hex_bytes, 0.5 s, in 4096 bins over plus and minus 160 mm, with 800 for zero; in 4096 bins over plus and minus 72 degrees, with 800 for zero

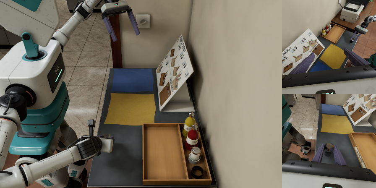R -160 818 716, 14 65 75, 98 0 -18, 37. L -76 498 1097, 38 76 -52, -77 -5 -63, 128. Base. Camera 885, 0 62 79, 100 1 0

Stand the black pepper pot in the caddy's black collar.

938B356517378038A9FFE800800800800800800000800800800
